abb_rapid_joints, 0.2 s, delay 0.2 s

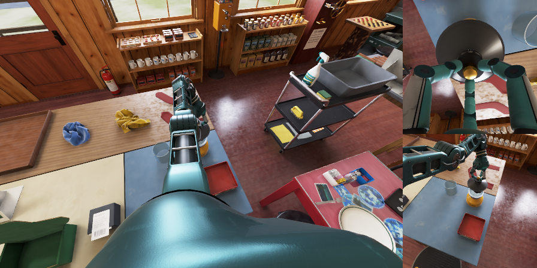R joints 11 62 31 -36 -113 -66, 604 -158 1079, 0 0 -100, 68 73 0, 31, tips 0 -23 153, 21 12 152, -21 12 153. Torso joints 825. Camera 99 -22 1710, 55 -18 -81, -31 -95 0
MoveAbsJ [10.5,62.1,31.1,-36.0,-112.7,-65.8], vmax, fine, tool0;
g_MoveTo 31.2;
Set_thumb [0.0,-23.4,152.7];
Set_index [21.1,12.2,152.1];
Set_middle [-20.7,11.9,152.6];
Set_torso [824.9];

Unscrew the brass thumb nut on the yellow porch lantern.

MoveAbsJ [10.0,57.9,39.8,-39.0,-111.4,-75.8], vmax, fine, tool0;
g_MoveTo 7.7;
Set_thumb [0.0,-15.4,150.8];
Set_index [14.0,8.2,150.2];
Set_middle [-12.2,6.7,150.3];
